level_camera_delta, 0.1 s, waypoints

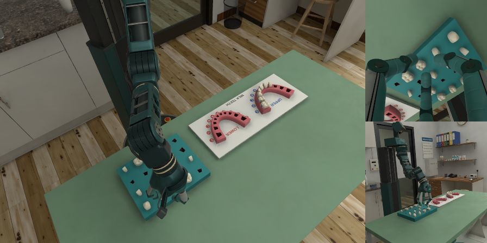R -87 664 264, -13 99 4, -77 -13 62, 30, tips 0 -24 152, 20 11 152, -20 11 152. Base. Camera 776, -5 78 62, 100 7 0

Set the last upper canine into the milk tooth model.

R469506494497529494499t500500501i500500500m500500500 B500500500
